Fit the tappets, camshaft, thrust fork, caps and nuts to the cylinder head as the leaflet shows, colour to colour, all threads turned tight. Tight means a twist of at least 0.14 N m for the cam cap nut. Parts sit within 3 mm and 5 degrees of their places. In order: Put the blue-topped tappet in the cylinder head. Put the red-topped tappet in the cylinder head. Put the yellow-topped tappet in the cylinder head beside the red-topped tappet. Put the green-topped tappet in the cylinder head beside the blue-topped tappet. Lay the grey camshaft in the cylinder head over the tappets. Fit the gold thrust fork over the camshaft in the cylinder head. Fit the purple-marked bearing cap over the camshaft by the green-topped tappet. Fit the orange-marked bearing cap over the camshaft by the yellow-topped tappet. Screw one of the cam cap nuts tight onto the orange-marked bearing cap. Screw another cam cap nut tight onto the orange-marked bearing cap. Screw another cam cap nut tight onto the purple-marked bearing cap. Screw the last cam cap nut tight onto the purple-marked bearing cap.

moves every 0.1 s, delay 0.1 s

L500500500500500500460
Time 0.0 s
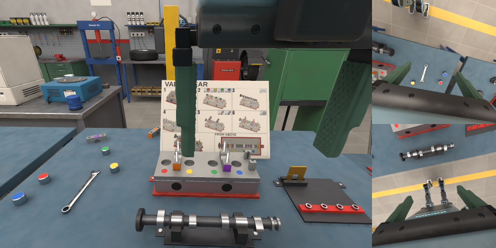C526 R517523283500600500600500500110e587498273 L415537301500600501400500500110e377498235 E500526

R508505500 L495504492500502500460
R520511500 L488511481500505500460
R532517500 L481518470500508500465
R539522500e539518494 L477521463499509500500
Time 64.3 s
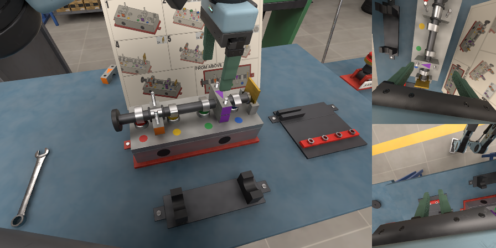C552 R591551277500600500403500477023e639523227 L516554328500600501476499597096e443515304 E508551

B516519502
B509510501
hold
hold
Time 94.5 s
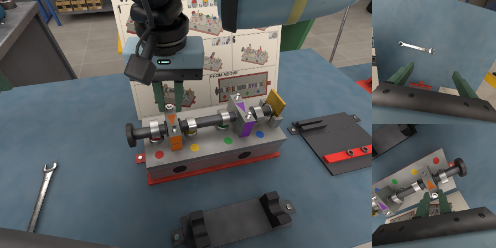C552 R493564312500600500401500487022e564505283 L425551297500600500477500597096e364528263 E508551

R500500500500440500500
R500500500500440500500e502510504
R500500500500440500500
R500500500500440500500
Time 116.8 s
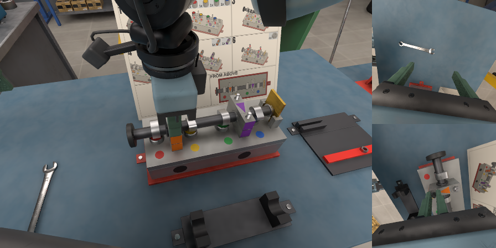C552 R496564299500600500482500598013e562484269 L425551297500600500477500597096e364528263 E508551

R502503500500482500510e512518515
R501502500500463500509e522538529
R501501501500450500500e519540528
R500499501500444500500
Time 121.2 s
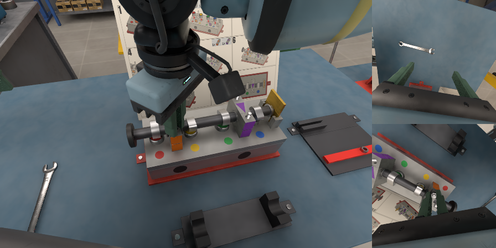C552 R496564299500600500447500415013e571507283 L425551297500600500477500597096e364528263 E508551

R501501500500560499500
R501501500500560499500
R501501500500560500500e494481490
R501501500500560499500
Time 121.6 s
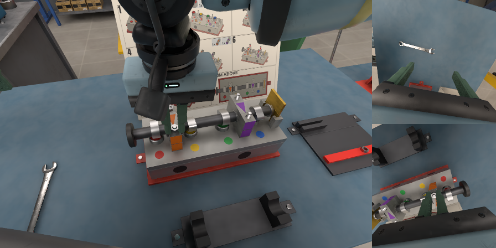C552 R496564299500600500400500499013e570499279 L425551297500600500477500597096e364528263 E508551

R502501500500560499500
R502502500500560499500
R502502500500560499500e489480485
R502502501500560499500
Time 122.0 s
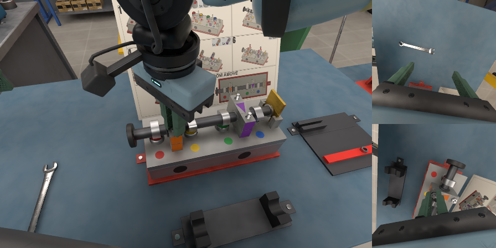C552 R496564299499600500436500577013e567492275 L425551297500600500477500597096e364528263 E508551

R502502501500543499500
R502501501500519499500
hold
hold
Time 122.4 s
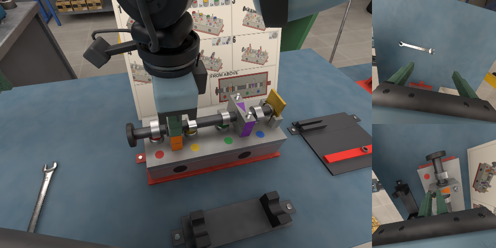C552 R496564299499600500481500598013e563485270 L425551297500600500477500597096e364528263 E508551

R502501500500481499510e511517514
R502501500500462499509e520537528
R501501500500449500500e518540527
R501501500500443500500
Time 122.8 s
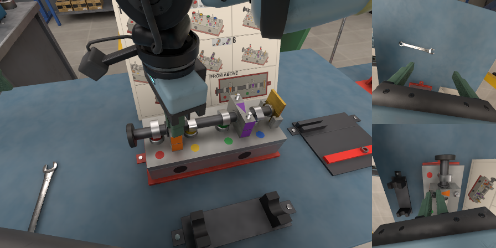C552 R496564298500600500449500586013e567493275 L425551297500600500477500597096e364528262 E508551

R501501500500439500500
R500500500500439500500
R500500500500440500500
R500500500500440500500
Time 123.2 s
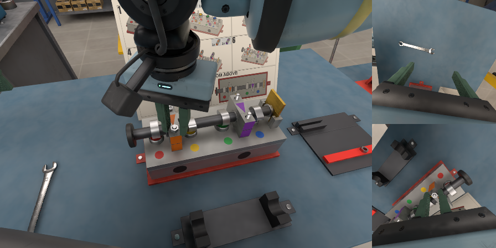C552 R496564299500600500403500526022e571504282 L425551297500600500477500597096e364528263 E508551

R500500500500439500500
R500500500500440500500e501512505
R499500500500443500500
R499500500500446500500e501506502
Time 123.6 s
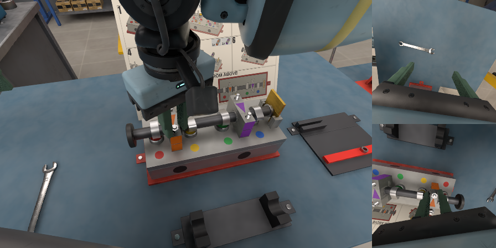C552 R497564299500600500426500433022e572511285 L425551297500600500477500597096e364528262 E508551

R500500500500445500500
R500499500500443500500
R500500500500441500500
R500500500500440500500e500509503
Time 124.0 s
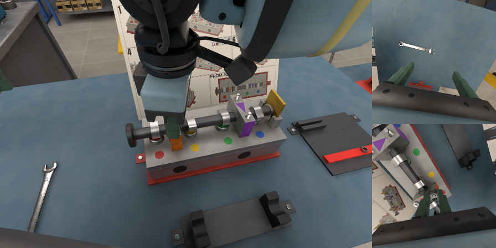C552 R496564299500600500500500400022e572515286 L425551297500600500477500597096e364528263 E508551

R500500500500439500500
R500500500501440500500
R499501500500440500500
R500500500500440500500
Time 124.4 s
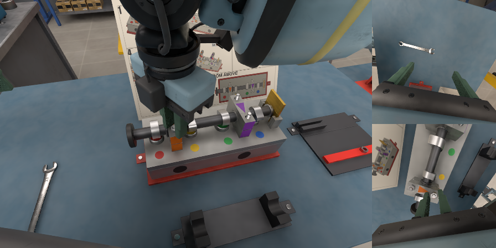C552 R496564299500600500578500438022e572520288 L425551297500600500477500597096e364528263 E508551

R500500500500440500500
R500500500500440500500e498508502
R500500500500440500500
R500500500501441500500
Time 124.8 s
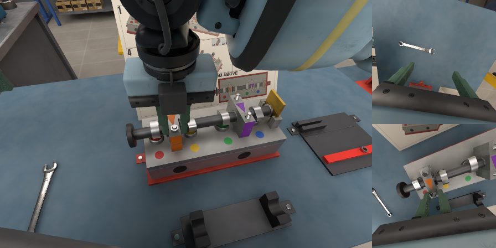C552 R496564299500600500598500522022e571524289 L425551297500600500477500597096e364528262 E508551

R500500500501457500500
R500500500500481500500
hold
hold
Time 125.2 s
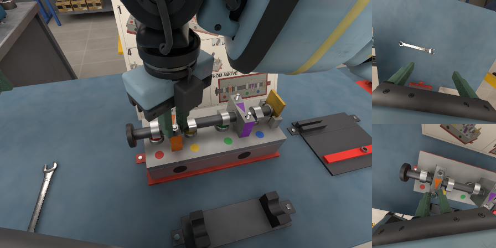C552 R496564299500600500575500566022e571527289 L425551297500600500477500597096e364528263 E508551

R500500500500518499479e503482496
R500500500500536499500
R500499500500549500500e502484496
R500500500500557501500
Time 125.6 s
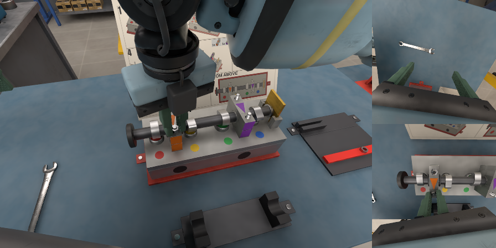C552 R496564299500600500593500536014e571522288 L425551297500600500477500597096e364528263 E508551

R500500500500560500500e501486496
R500500500500560500500
R500500500500560500500
R500500500500560500500
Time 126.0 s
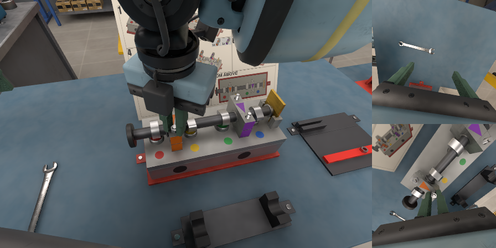C552 R496564299500600500587500451014e572517287 L425551297500600500477500597096e364528263 E508551

R500500500500557500500e501486495
R501500500500554500500e502490496
R501500500500555500500
R501500500500558500500
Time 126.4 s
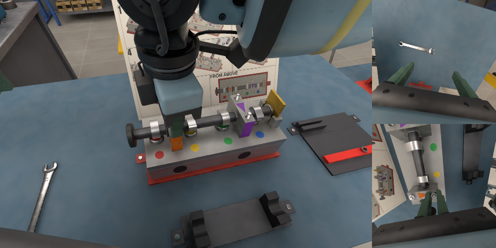C552 R496564299500600500522500402014e572512285 L425551297500600500477500597096e364528263 E508551

R501500500500559500500
R501500500500560500500
R501500500500560500500
R501500500500560500500e497482492
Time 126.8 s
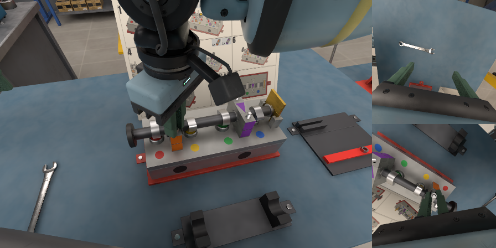C552 R496564299500600500438500421014e571508283 L425551297500600500477500597096e364528263 E508551

R501500500500560500500
R501500500500560500500
R501500500499560500500
R501501500499560500500e494481489
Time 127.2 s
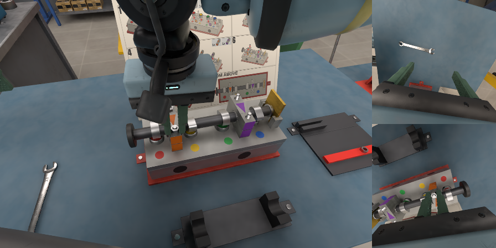C552 R496564299500600500400500498014e570501280 L425551297500600500477500597096e364528263 E508551

R501501500500561499500
R502501500500561499500
R502501500500560499500
R502501500500559499500
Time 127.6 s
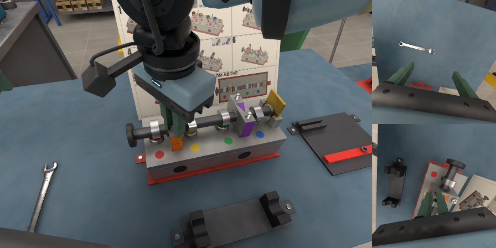C552 R496564299499600500436500577014e568492275 L425551297500600500477500597096e364528263 E508551

R502501500500542499500
R502501500500519499500
hold
hold
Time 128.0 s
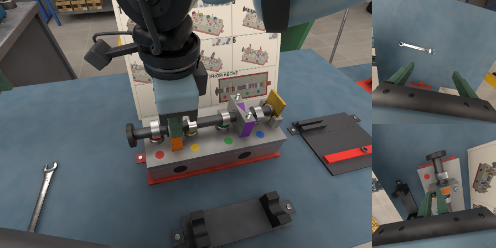C552 R496564299499600500481500598014e565487271 L425551297500600500477500597096e364528263 E508551

R501501500500482499510e509517513
R501501499500463499507e517534524
R501500500499450500500e516539525
R501500500499443500500
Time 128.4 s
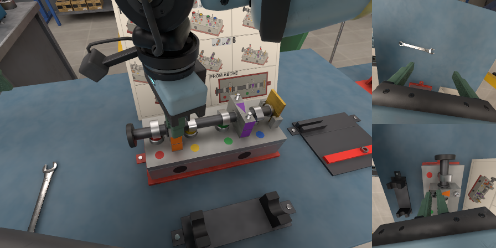C552 R496564299500600500457500590014e568494276 L425551297500600500477500597096e364528262 E508551

R501500500500439500500
R500500499500439500500
R499500500500440500500 L500500500
R499500500500440500500
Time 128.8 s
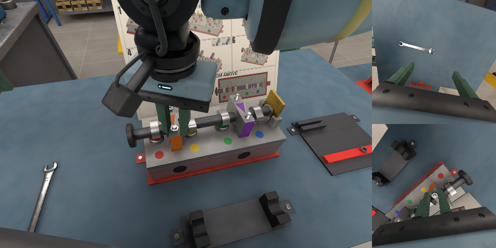C552 R496564299500600500401500515021e571505282 L425551297500600500477500597096e364528263 E508551

R500500500500440500500
R500500500500440500500
R500500500500443500500e501506502
R500500500500446500500
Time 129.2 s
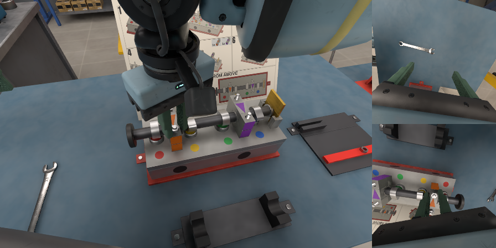C552 R496564299500600500426500433021e572512285 L425551297500600500477500597096e364528262 E508551

R500500500500445500500
R500500500500442500500e499511504
R500500500500441500500
R499500500500440500500
